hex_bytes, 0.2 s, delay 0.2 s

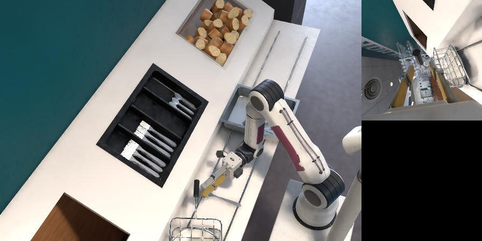R 12 1454 854, -73 2 -68, 1 100 2, 50. Camera 1643, -5 77 64, 100 6 0

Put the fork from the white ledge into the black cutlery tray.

8168F17E866480C732A7C
